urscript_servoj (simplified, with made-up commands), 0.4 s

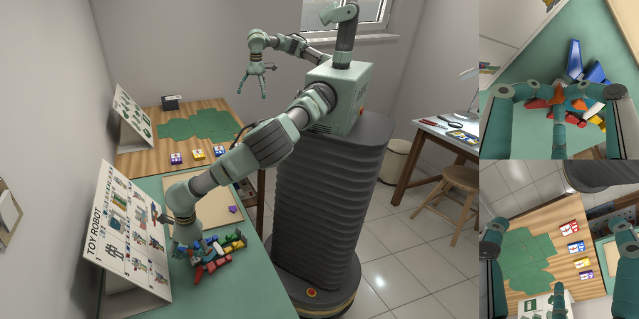R joints 102 29 -82 108 -118 124 128, 441 -101 310, 0 0 -100, 0 100 0, 142, tips 0 -82 147, 71 41 147, -71 41 147. L joints 44 103 -85 90 -92 57 -82, 212 671 46, 2 -1 -100, 64 -76 2, 16, tips 0 15 132, 14 -8 132, -14 -8 132. Torso joints 395. Base. Camera -230 1049 748, 47 -70 -54, -83 -55 -1
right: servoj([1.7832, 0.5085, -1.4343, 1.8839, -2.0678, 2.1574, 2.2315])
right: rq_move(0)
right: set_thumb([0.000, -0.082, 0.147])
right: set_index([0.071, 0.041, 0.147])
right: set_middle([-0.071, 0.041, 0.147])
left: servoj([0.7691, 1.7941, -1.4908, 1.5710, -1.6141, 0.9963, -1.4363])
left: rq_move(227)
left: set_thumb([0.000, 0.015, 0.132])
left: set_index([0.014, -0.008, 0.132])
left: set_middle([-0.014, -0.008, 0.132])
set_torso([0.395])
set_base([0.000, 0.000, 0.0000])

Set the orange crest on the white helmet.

left: servoj([0.7600, 1.7738, -1.5268, 1.5403, -1.5772, 0.9498, -1.5348])
left: rq_move(253)
left: set_thumb([0.000, 0.013, 0.131])
left: set_index([0.010, -0.006, 0.130])
left: set_middle([-0.011, -0.006, 0.131])
set_base([0.000, 0.000, -0.0003])
